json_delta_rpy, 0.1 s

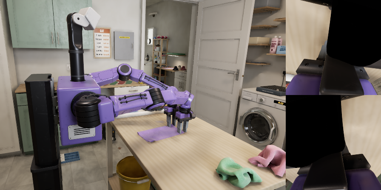R 642 -16 857, -1 5 -100, 99 15 0, 34. L 627 89 859, 1 -5 -100, -99 -15 0, 32. Base. Camera -8 -959 1357, 37 90 -24, 93 -37 2

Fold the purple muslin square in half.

{"right": {"position": {"x": 0.1, "y": 0.0, "z": -2.1}}, "left": {"position": {"x": 0.0, "y": 0.0, "z": -1.1}}}
